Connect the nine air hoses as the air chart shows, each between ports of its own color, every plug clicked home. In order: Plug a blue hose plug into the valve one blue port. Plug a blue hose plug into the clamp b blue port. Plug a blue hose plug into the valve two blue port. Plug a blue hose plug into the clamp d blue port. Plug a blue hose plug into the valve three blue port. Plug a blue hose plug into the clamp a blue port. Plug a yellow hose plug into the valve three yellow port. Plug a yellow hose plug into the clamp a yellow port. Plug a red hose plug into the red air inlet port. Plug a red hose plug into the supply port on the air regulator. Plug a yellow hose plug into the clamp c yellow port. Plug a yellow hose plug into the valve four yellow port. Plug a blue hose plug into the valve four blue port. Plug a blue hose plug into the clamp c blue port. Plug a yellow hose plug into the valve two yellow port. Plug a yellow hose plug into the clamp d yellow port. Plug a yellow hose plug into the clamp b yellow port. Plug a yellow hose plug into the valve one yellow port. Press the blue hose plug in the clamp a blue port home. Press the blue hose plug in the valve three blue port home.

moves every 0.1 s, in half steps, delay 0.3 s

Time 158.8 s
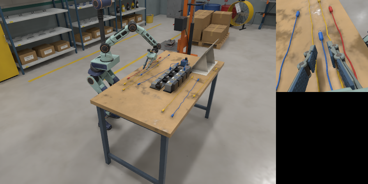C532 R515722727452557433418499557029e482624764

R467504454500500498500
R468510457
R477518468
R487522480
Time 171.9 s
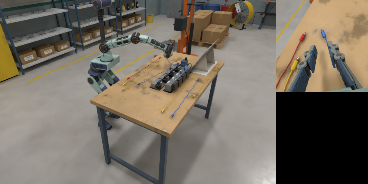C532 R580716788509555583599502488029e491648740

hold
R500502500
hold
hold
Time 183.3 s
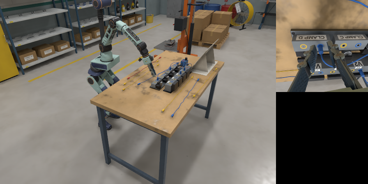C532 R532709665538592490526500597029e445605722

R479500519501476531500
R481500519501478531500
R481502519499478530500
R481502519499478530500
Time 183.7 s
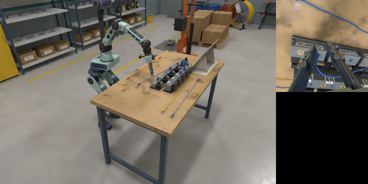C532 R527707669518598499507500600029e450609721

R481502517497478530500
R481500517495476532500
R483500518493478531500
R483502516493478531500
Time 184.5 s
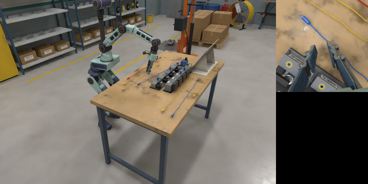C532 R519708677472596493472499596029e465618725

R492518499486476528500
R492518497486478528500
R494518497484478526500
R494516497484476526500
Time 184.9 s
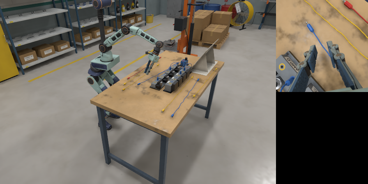C532 R516710678455587479456499590029e472622730

R494514497482476524500
R495516495482476524500
R495522493483480520500
R495528493486484514500
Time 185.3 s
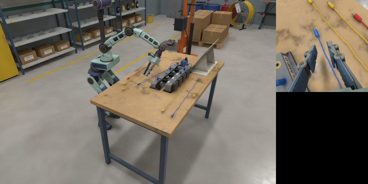C532 R514714677444573461442498581029e479628735

R495528493493490509500
R494522497
R496512497
hold
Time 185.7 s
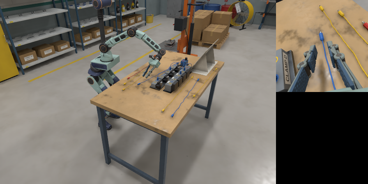C532 R513719676441558444430498572029e484632741

hold
R484502485498500498495
R470504471
R459504463
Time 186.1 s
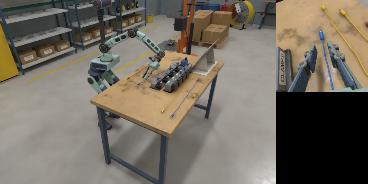C532 R512722675441557443429498570029e485633741

R457508461500500498500
R464514468
R475520478
R484522485498502500500
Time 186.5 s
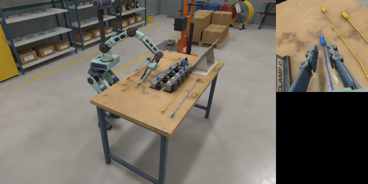C532 R506723670442557442429499570024e482631739

R491522491
R495518495500500500500
R497510495
R498504498
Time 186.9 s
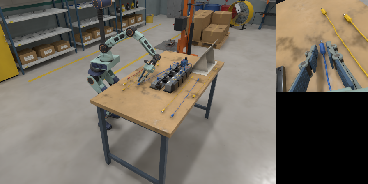C532 R500727665442557442430500571024e481630736

hold
R500502500500500500476
hold
R500500500
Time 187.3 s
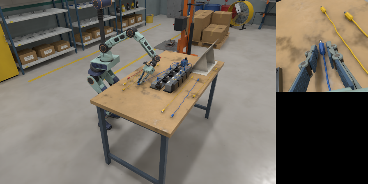C532 R499729664442557442430500571024e482632736

hold
hold
hold
hold
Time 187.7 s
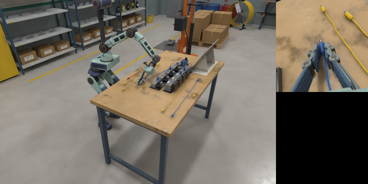C532 R499730664442557442430500571013e482632736

hold
R502486502503502496500
R503470505507508493500
R506452511512516488500
R512440516515522482500
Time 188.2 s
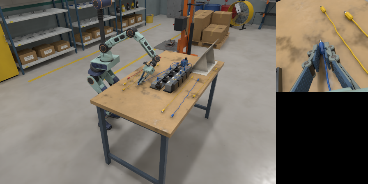C532 R499729664442558442430500571013e482632736

R517438523517524480500
R520440527517524478500
R524446528516524478500
R524448528514526478500
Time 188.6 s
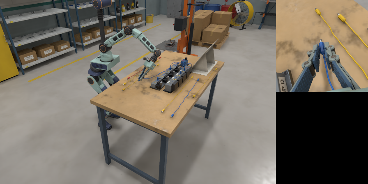C532 R502718667443569455439501579013e476625734

R526450526512526476500
R529452525512524476500
R531452523512526476500
R533454521510526475500
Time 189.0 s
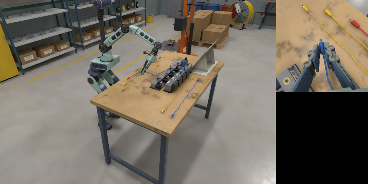C532 R507706673450582474455500589013e470619731

R535454520508524475500
R537456520506524473500
R542460517504526472500
R545462513504526472500
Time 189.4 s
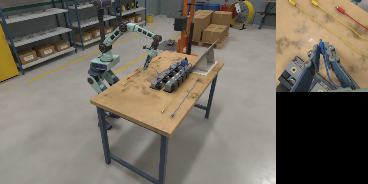C532 R514695678463592489473500596013e466616729

R549466510504524474500
R552470506502524474500
R556476503500526472500
R561480497498526471500
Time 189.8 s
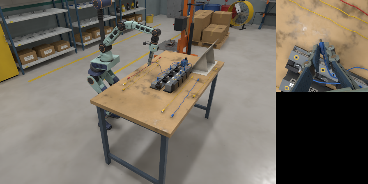C532 R524686681481598498492500600013e462613729

R562488491496526473500
R563496487496526473500
R563500485494526473500
R564504481494526473500
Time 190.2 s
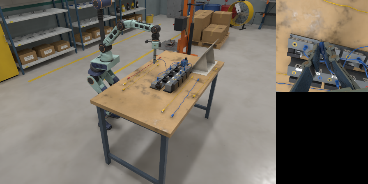C532 R536681682501600500512500599013e461612728

R564510478492526474500
R565516474490526474500
R565518474488526476500
R563522471488526476500
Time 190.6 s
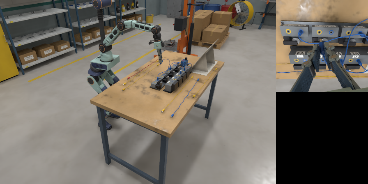C532 R550681678520598494532500595013e461612729

R563530469487526478500
R566534468485526477500
R566540466485528479500
R562548467485526481500
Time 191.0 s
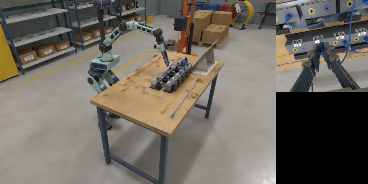C532 R564686672534592481550500586013e465614730

R549552473488520486500
R536548479491514491500
R520536489
R509524495
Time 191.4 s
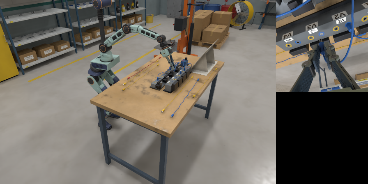C532 R578695665541584465566499575013e473622733

R502510498498500500500
R500504500
hold
hold
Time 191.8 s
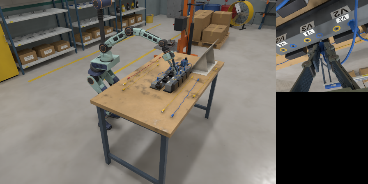C532 R582702662541582460570499572013e479628734

hold
R500502500496500497500
R498506500493500493500
R496508501491500493500
R495508503493502493500
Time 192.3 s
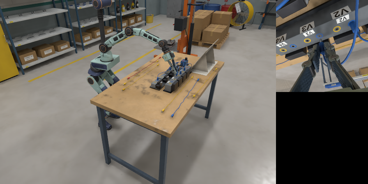C532 R582703662542582460570500572013e479628734

R498508502
R500508500
R500510500
R500512500
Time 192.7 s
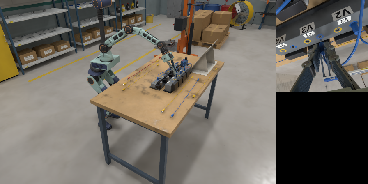C532 R582704663546577455570500571013e478625738

R500512500
R500512500
R500510500
R500514500
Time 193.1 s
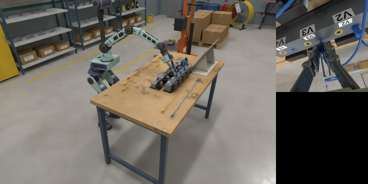C532 R582707663545577455570500571013e478625738

R500518500
R500520500
R500520500
R500524500
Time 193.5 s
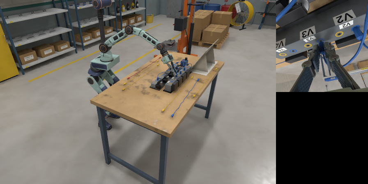C532 R582708663546577455570500571013e479626738

R500526500
R500530500
R500534500
R500532500
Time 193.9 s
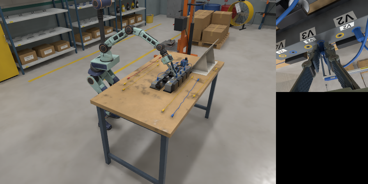C532 R581709663546576454570500571013e479626738

R500536500
R500542500
R500546500
R502506498502500502500
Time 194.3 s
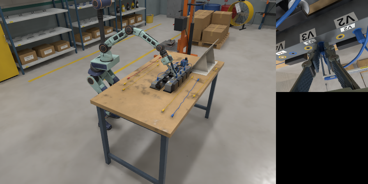C532 R581710663547575454570500571013e480627738

R502506500503500505500
hold
hold
hold
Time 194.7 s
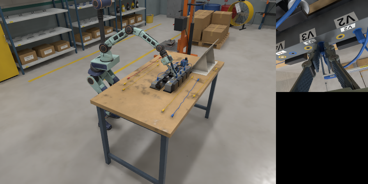C532 R582710663547575454570500571013e479626739

hold
R500502500500500500500
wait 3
R500502500500500500516
hold
hold
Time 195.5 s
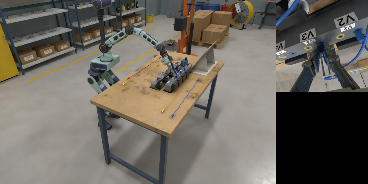C532 R582710663547575454570500571013e479626739

hold
R500498500
R495490507504500503500
R487478516505502505500
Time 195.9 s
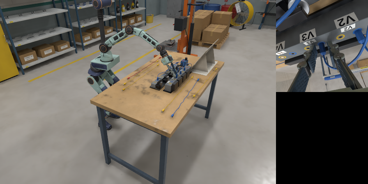C532 R582710663547575454570500571029e479626739

R478462527507508507500
R472452540510516512500
R470454552516522515500
R470462560520526517500
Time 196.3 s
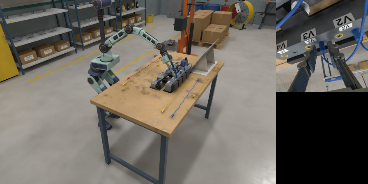C532 R580707665544578455571500570029e478624739

R472470562520528515500
R474476563520528515500
R476480565522528514500
R477484567522526514500
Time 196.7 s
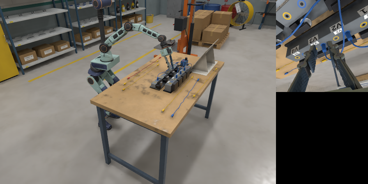C532 R573697677528587459582500557029e477620745

R477484567523526512500
R480486566525528510500
R482488566525528510500
R484490566525528508500
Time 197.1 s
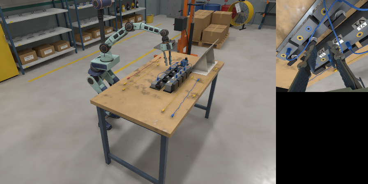C532 R568693691513595470592500540029e479621748

R486490567525528506500
R488494565525526506500
R494500568528526504500
R500504569528526502500
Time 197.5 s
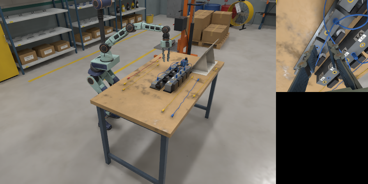C532 R564690706502599486598500520029e480624748

R506508566528528502500
R515512563526526500500
R519518560527526498500
R522522556527526496500
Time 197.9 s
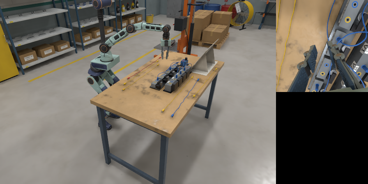C532 R563690721499600506600501500029e481625747

R529526551527526494500
R531526549527524494500
R531528547526524492500
R533530546526526490500
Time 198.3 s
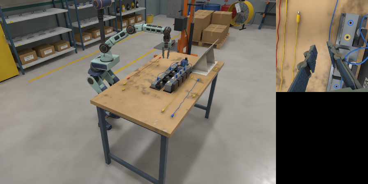C532 R567694734504597525598502480029e482627746

R534528544526524490500
R534530542526524488500
R534532540524524486500
R532532539524524486500
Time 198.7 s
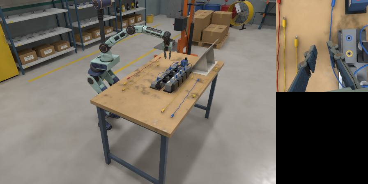C532 R574700744515589542593502462029e482627744

R533534537523524483500
R533536535523524481500
R531534533523522481500
R530538529521520483500
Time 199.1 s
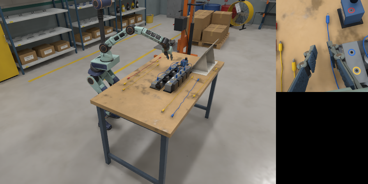C532 R582707753532578554584502446029e480626742

R524542528517516484500
R521540523512512488500
R516532517507508493500
R508524511
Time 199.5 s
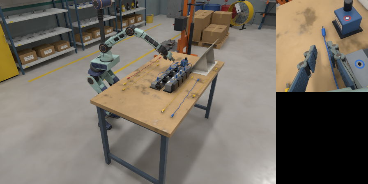C532 R589715760551563559575503434029e480627738

R503512507500500498500
R502504502
hold
hold
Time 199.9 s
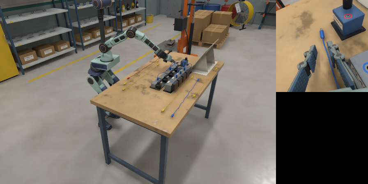C532 R592721763556558560572502430029e481631735

R512502512498502500495
R525504524498504500500
R533506533498504498500
R537506534498504498500
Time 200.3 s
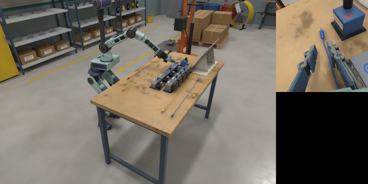C532 R592722763556557559572502430029e482632735

R537506536498504498500
R536508532498504498500
R525512522
R514522514500502500500
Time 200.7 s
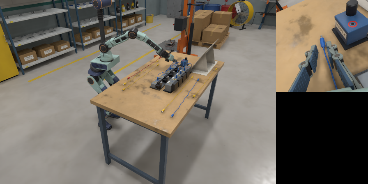C532 R600723771558558557570501428024e485635739

R509522507
R507518505
R506514503
R503512505
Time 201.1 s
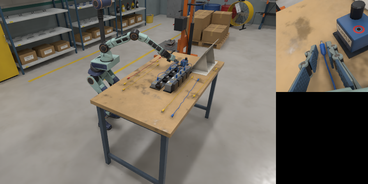C532 R605727775559558556569500427024e488639743

hold
hold
R502506502500500500476
hold
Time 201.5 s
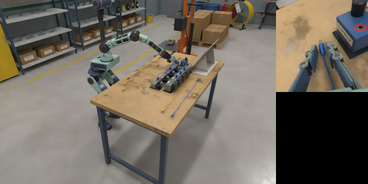C532 R606729776560557556568500427024e490642743

hold
hold
hold
hold
hold
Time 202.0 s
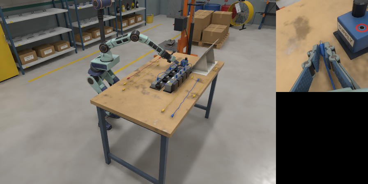C532 R606729776560557556569500427013e490642743

hold
R498490498495496503500
R494472499493492507500
R485444506489482508500
R477428507482476509500
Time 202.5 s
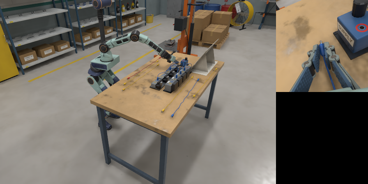C532 R606729776559557556569500427013e490642743

R471422506478472509500
R465422507478472509500
R462424508477472507500
R462422508473472502500
